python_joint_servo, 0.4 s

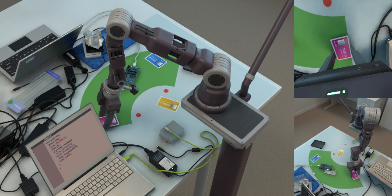R joints -35 61 -2 124 -23 -18 -4, 434 196 24, 11 19 -98, -88 48 0, 54. Camera -460 951 1458, 45 -49 -75, -72 -69 3
arm.servo_j([-0.612, 1.068, -0.031, 2.173, -0.408, -0.321, -0.072])
arm.gripper.move(0.054)

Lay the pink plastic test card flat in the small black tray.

arm.servo_j([-0.515, 0.937, -0.059, 2.362, -0.293, -0.387, -0.010])
arm.gripper.move(0.052)
